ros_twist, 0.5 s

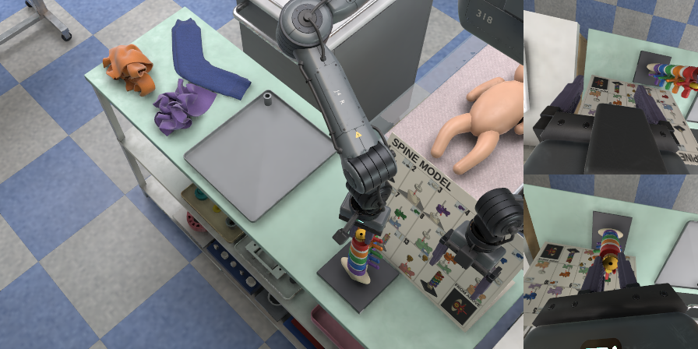R 448 -26 264, -1 0 -100, 32 -95 0, 27. L 392 181 292, 29 0 -96, 0 -100 0, 94. Base. Camera 949 312 1504, -31 -42 -85, -73 68 -7

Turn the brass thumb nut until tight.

right_twist: {linear: {x: 0.000, y: 0.001, z: 0.000}, angular: {x: -0.01, y: 0.00, z: -2.23}}
right_gripper: {position: 0.016}
left_twist: {linear: {x: 0.000, y: 0.000, z: 0.000}, angular: {x: 0.00, y: 0.00, z: 0.00}}
left_gripper: {position: 0.094}
cmd_vel: {linear: {x: 0.000, y: 0.000}, angular: {z: 0.000}}
